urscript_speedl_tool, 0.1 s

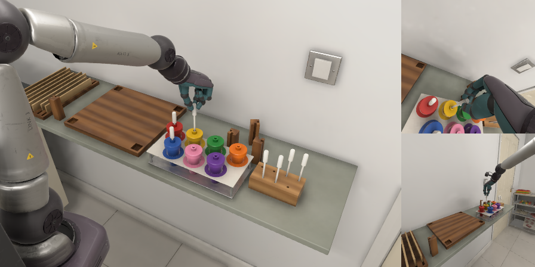R -23 564 822, 0 100 1, 74 -1 67, 6, tips 15 37 125, 23 58 126, 7 58 126, -10 41 62, -22 39 57. Base. Camera 762, 0 63 78, 100 1 0

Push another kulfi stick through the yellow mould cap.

speedl(in_tool([-0.001, 0.002, 0.127, 0.00, 0.00, 0.00]), a=5)
rq_move(255)
set_thumb([0.000, 0.000, 0.000])
set_index([0.000, 0.000, 0.000])
set_middle([0.000, 0.000, 0.000])
set_ring([0.000, 0.000, 0.000])
set_little([0.000, 0.000, 0.000])
set_base([0.000, 0.000, 0.00])
